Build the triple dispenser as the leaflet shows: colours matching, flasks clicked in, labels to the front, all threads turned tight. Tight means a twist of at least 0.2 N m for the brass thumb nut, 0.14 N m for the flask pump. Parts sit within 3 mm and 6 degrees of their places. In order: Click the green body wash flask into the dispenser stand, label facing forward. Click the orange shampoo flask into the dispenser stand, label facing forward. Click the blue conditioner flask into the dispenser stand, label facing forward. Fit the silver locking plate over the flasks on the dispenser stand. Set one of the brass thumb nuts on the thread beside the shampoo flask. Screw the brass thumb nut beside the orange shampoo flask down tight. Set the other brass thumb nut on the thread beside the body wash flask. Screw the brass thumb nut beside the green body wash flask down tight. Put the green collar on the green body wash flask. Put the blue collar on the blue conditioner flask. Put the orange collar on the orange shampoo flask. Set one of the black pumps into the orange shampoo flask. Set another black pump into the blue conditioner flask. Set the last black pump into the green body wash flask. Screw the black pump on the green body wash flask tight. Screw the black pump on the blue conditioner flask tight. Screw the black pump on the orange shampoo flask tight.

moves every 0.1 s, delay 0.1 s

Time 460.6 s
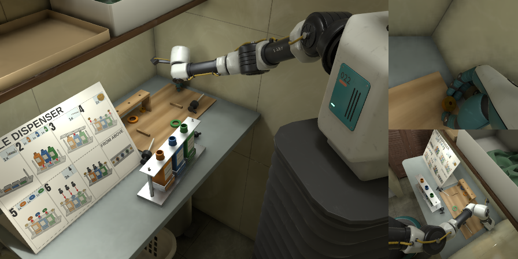C539 R487695565500600500501500600025t515527624i524567625m506566626r490540566l479539560e551625493

Rt500501500i500495500m500495500
Rt500499500i500500499m500495500
Rt500501500i500499500m500499500
Rt501507499i499498500m500499499r500500499l500500499
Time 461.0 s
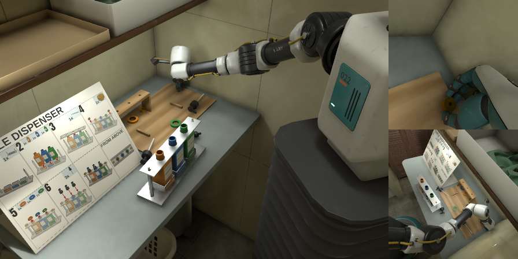C539 R487695565500600500501500600021t515526625i524564625m506561626r490540566l479539560e551625493

Rt501511497i499495499m500498498r500500497l501500497
Rt501506499i500497499m500498499
Rt500506499i500496499r500500497l501500497
Rt500507499i499495499m500497499r500500497
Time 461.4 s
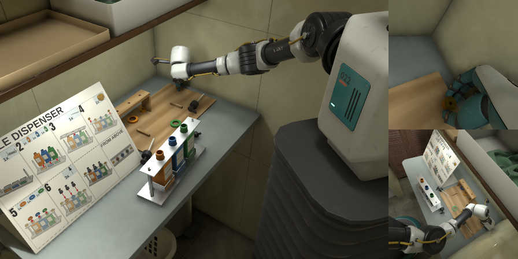C539 R487695565500600500501500600019t515529624i524564626m506562625r490540564l479539557e551625493

Rt500508498r500500497l500500498
Rt501509498i499494499m500495499r500500497l500500498
R501495498m500495498r500500497l500501498
R502489498t501510497i499494498l500501498
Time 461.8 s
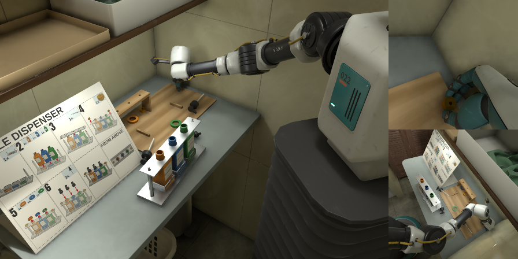C539 R487694565500600500501500600019t515529625i524564626m506562626r490540560l479539554e551625493

R501485498501498499500r500501498l500501498
R501485496502494497500
R500488490503490495500l500501499
R497488484504487494500t501511497r499501499l500501499
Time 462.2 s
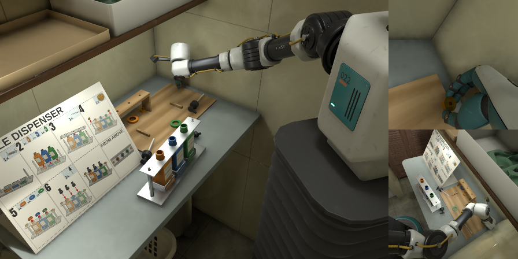C539 R487690564502600502496498600019t515529624i524563625m506561625r490541558l479540552e555623496

R494488473502484493500
R492486459500481491500i499494498r500501499l500501499
R491485449499479490500t501512497i499493498m500495498r500502499
R489484444498480491500
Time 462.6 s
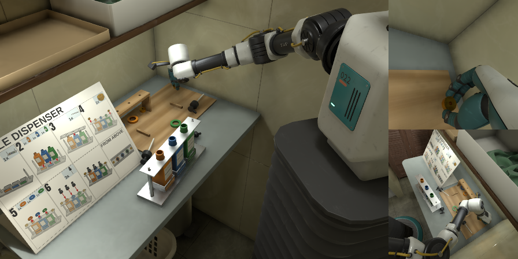C539 R484686552513599507471497596019t515529624i524563625m506561625r490542556l478542551e561618501

R489485443496481492500
R490485441496480493500
R491484441496480494500
R492485441495480494500
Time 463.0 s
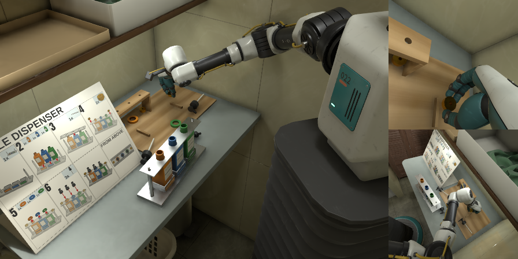C539 R480680528521597508445505583018t515529624i524563625m506561625r490543556l478542551e564614504

R492485441495479495500
R492484441495477497500
R493484442495477499500
R494484443495477499500
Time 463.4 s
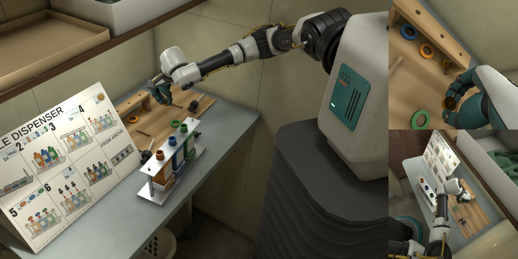C539 R476674504524597510422513562018t515529624i524563625m506561625r490543556l478542551e563615503

R494484442495476500500
R494483441495475501500
R495483441495475501500
R496484443494476502500
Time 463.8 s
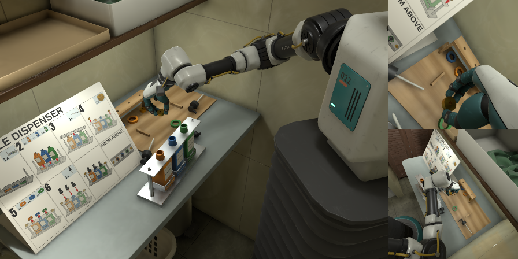C539 R474668483521597511407516534018t515529624i524563625m506561625r490543556l478542551e563622499

R496484442494475503500
R496485442494475503500
R496485442494475503500
R497485441494474503500
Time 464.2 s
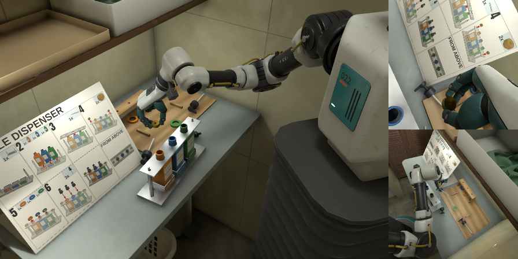C539 R472662456512599509401513493018t515529624i524563625m506561625r490543556l478542551e560636486

R498487442494474503500
R499489442494474504500
R500492444494475504500
R501497450495476503500
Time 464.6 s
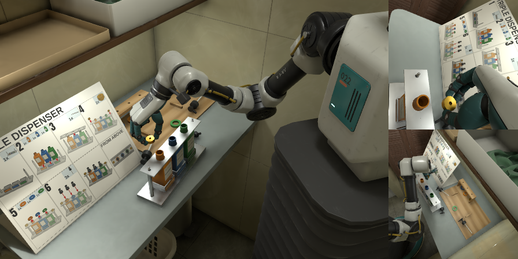C539 R470657432504600504410506456018t515529624i524563625m506561625r490543556l478542551e553648466

R502501461497479502500
R503504472498483501500
R503505482499488501500
R502504489500491501500
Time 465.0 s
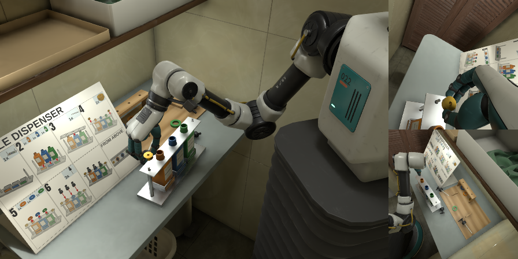C539 R470658417502600501426502433018t515529624i524563625m506561625r490543556l478542551e550653450

R502503493501493501500
R502503495502494501500
R501502496502495500500
R501500497
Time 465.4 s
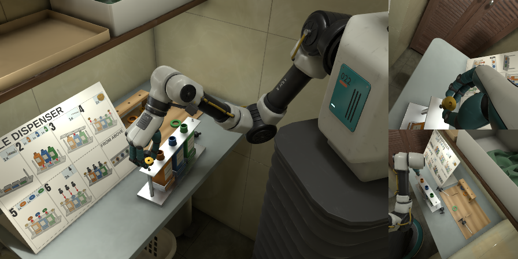C539 R471660415500600502433502426018t515529624i524563625m506561625r490543556l478542551e550654446

hold
R501499499
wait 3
R500500500
hold
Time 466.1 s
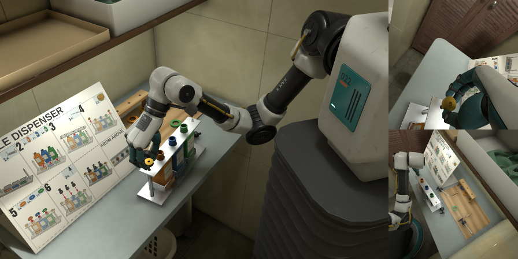C539 R471661414501600503434502425018t515529624i524563625m506561625r490543556l478542551e550654445

hold
R501498499
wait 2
R501500499
R501501499499500499500
R501500500497500499500
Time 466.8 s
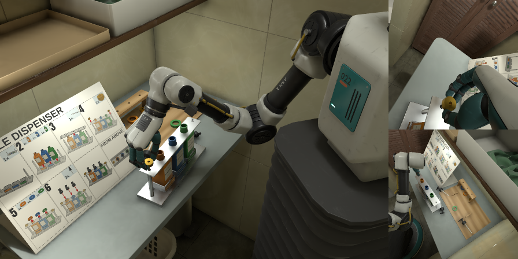C539 R471661415501600503434502425018t515529624i524563625m506561625r490543556l478542551e550654446

R500499500497500499500
R500499500497500499500
R500499499
R500499499
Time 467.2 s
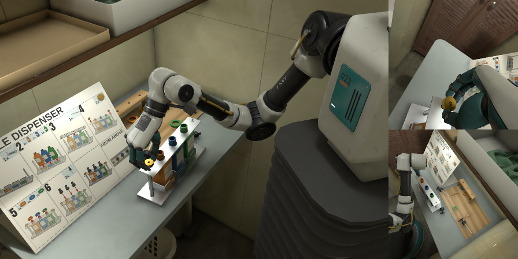C539 R471662415502600499434501425018t515529624i524563625m506561625r490543556l478542551e550653449

R500500498
hold
R501501499
R501501499
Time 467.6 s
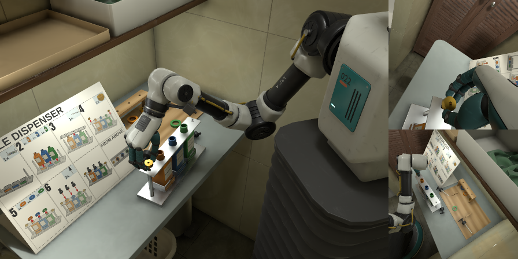C539 R470662415503600498434500425018t515529624i524563625m506561625r490543556l478542551e550653450

R501502499
R501502499
R501504499
R501504499
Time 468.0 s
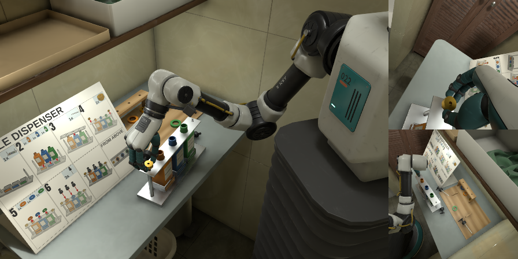C539 R470663415502600498434500425018t515529624i524563625m506561625r490543556l478542551e551653450

R501503499
R501503499
R501497499
hold
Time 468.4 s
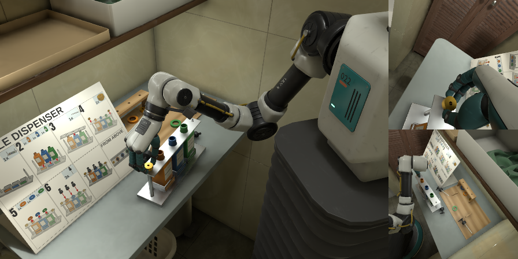C539 R470665415502600498434500425018t515529624i524563625m506561625r490543556l478542551e552654449

R501498499
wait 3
Rt500507498i500496499m500497499
Rt500501500i500499500m500499500
Rt500498500i500502500m500502500
Rt500496500i500504500m500504500
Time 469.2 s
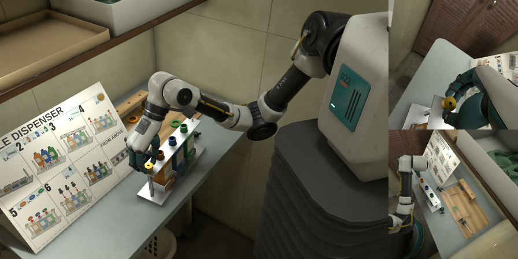C539 R470665415502600498434500425020t515528624i524564626m506562626r490543556l478542551e551654449

Rt500496500i500504500m500504500
Rt500498500i500503500m500504500
Rm500503500r500499502l500499501
Rr500498506l501498505
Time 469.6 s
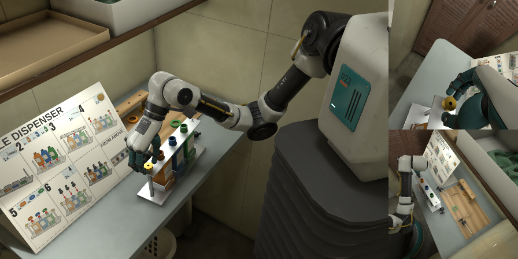C539 R470664415502600498434500425028t515525624i524568626m506567626r490543556l478542551e551654449

Rr500499504l500498504
Rr500497504l501499505
R501499499500498500500r500498504l501499504
R501499499500494501500l501499504
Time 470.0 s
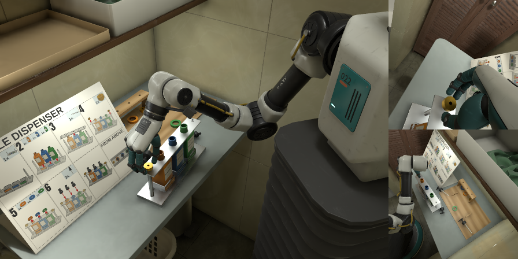C539 R470665415502600498434500425029t515525624i524569626m507569626r490541561l478540555e551654449

R501498499500490501500l500500502
R501498499501487501500r500501501l500500501
R501498499501485501500r500501501
R501498499501486501500r500501501
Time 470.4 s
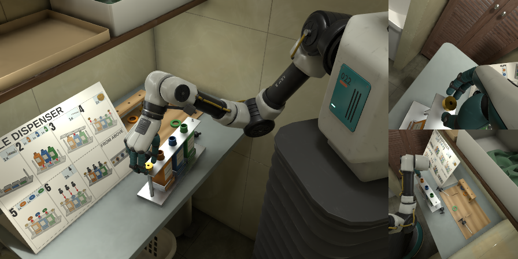C539 R471665415501600499447500415029t515525624i524569626m507569626r490540565l479539559e550652452

R495498501500490501500
R482499507500495501500
R476498508
R486498497
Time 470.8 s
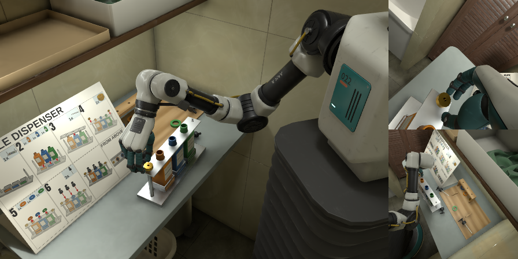C539 R466664417500600500458500409029t515525624i524569626m507569626r490540566l479539559e545650454

R502499486
R516499483
R525498486
R528498488
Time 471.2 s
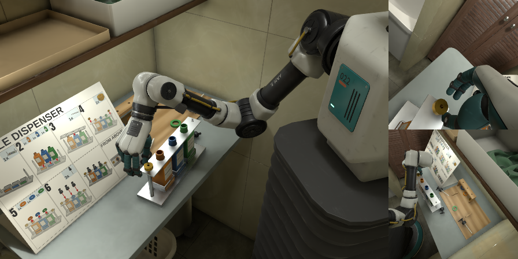C539 R466665413500600500458500409029t514524624i524569626m507569626r490540566l479539559e544650449

R527499490t507504500
R524498496t508508500
R516498505t503504500
R506499513t500501500
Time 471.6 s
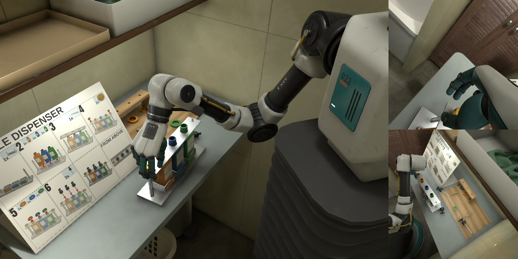C539 R477664410500600500458500409028t516525624i524569626m507569626r490540566l479539559e551654448

R496500517t499499500
R485500515
R478499512
R473499512m498494498
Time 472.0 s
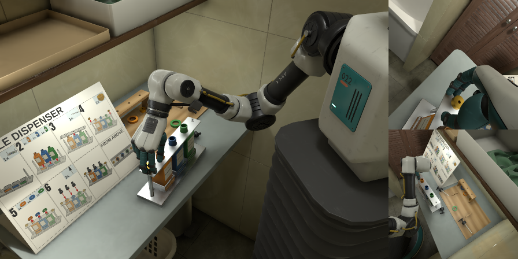C539 R474664416500600499458499409032t515525625i524569626m508576627r490540566l479539559e551651458

R474500510i499500500m498491498
R477500503i497493499
R485499494i498492499m500499500
R495498484i500498499m500501500
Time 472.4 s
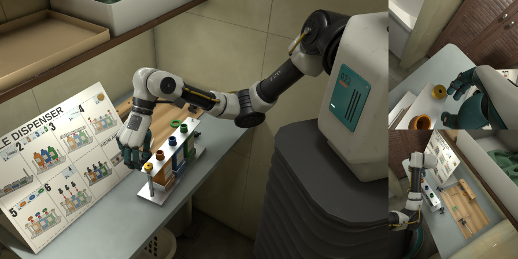C539 R465665420500600500458500409029t515525625i524570626m506568625r490540566l479539559e544648457

R506498481i500501500
R517498482
R524498486i500501500
R526498488
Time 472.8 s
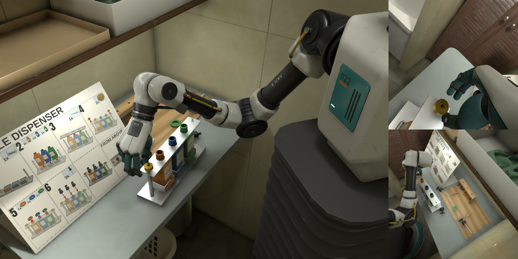C539 R467665413500600500458500409031t511523624i523569625m506569625r490540566l479539559e544650449

R527499490t507504500
R524498496t508508499
R517498505t503504499
R506499513t500501500
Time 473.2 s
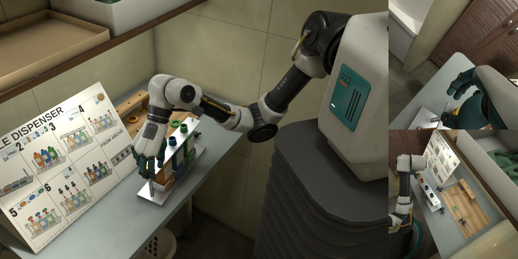C539 R476665410500600500458500409029t516524624i523569625m506569625r490540566l479539559e551654448

R496500517
R485500516
R477499512
R473499512
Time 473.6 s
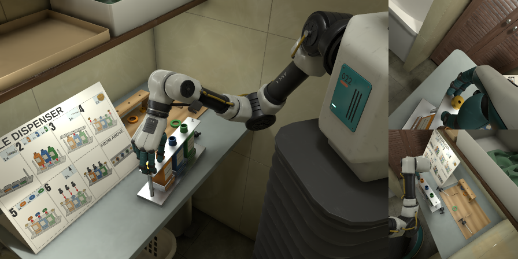C539 R474664416500600499458499409033t516525624i523569625m507577627r490540566l479539559e551651458

R474500510t499499500i500499500m499490498
R478500503i499493499m500496499
R485499493i499493499m500499500
R495498484i500498500m500501500
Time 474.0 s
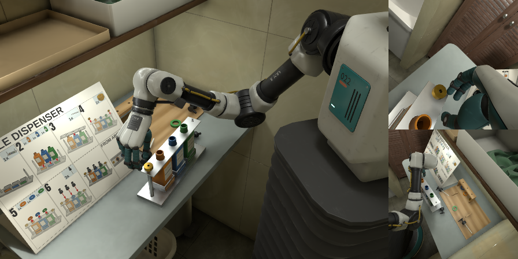C539 R464665419500600500458500409029t515525624i524569625m506567625r490540566l479539559e544648457

R506498481i500500501
R517497483i500501500
R524498487
R526499488t501501500
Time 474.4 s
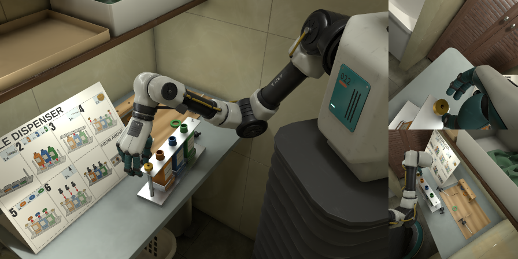C539 R467665413500600500458500409031t511523624i524568625m506568625r490540566l479539559e544650449

R526499490t507504500
R523498496t507508499
R517499505
R507499513t500501500
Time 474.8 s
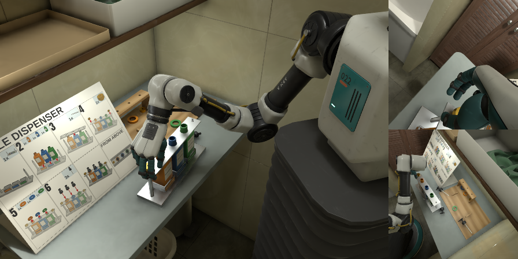C539 R477665410500600500458500409028t516525624i524569625m506568625r490540566l479539559e551654448

R496499517
R484499516t499499500
R477499512t499499500
R473500512m499494499
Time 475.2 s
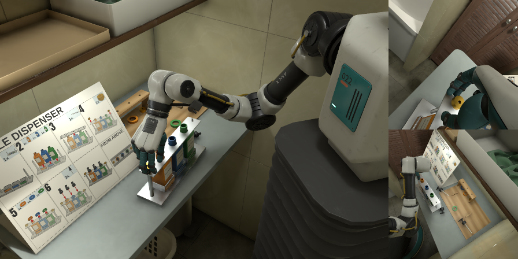C539 R474665416500600499458499409032t515525624i524569625m507576627r490540566l479539559e551651458

R474500510m499491498
R477500503i498493499
R484499496i499493499m500499500
Ri500498500m500501500
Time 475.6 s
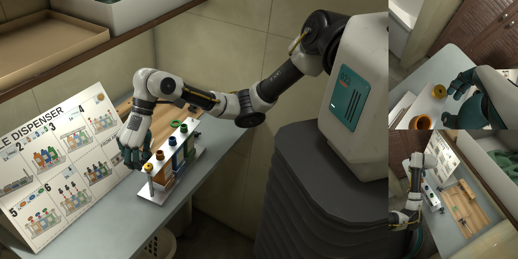C539 R464665419500600500458500409029t515525624i524569625m506568625r490540566l479539559e544648457

R500498496i500500501
Ri500501500
R501498499
R501498497
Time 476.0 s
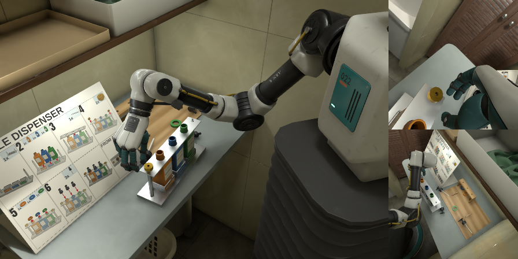C539 R463665418500600500458500409029t515525624i524568625m506569625r490540566l479539559e542648454

R502498490
R507499484
R516499484
R524499486
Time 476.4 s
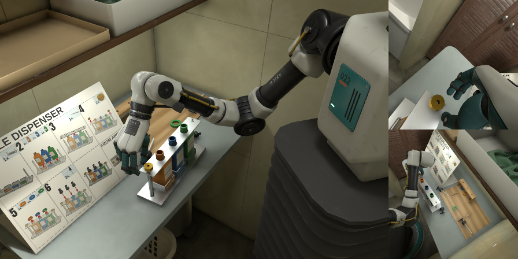C539 R465665414500600500458500409029t515525624i524569625m506569625r490540566l479539559e542649450

R527498488
R527498490t507504500
R524498496t508508500
R517499505t503504500
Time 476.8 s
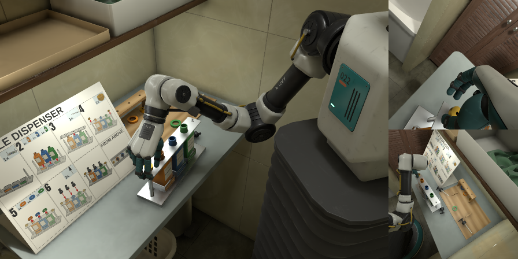C539 R475665410500600500458500409030t515523624i524569625m506569625r490540566l479539559e550653447

R506499513t500501500
R495499517t499499500
R484500515
R477499512
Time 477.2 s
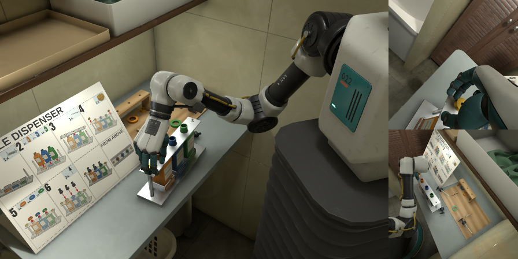C539 R476665415500600500458500409030t516525624i524569625m507572626r490540566l479539559e553652456

R474500512
R474500511t499499500m499491498
R478500503i498493499
R485499493i499492499m500499500
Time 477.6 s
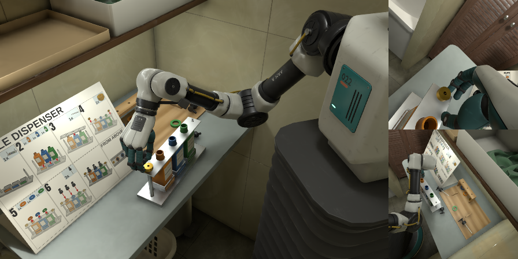C539 R466665420500600500458500409030t515525624i524571625m506568625r490540566l479539559e546648458

R495498484i500498500m500501501
R505498481i500501500
R517498483
R524498486
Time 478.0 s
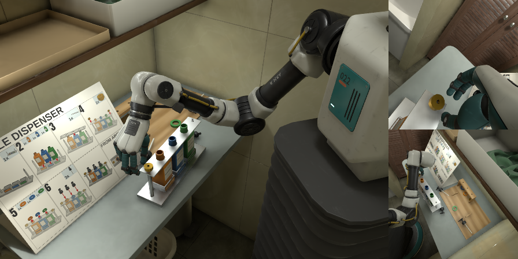C539 R465665414500600500458500409029t515524624i524568625m506568625r490540566l479539559e543649450

R527498488
R527499490t507504500
R524499496t508508500
R516499505t503504500
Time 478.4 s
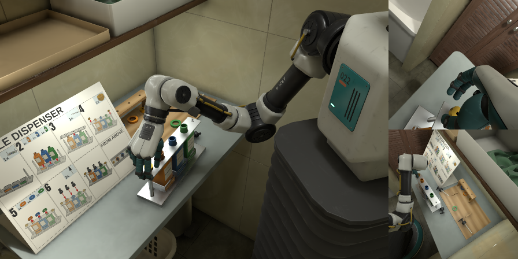C539 R475665410500600500458500409031t515523624i523569625m506569626r490540566l479539559e550654447

R506499513t500501500
R495499517
R485499516
R478499512t499499500
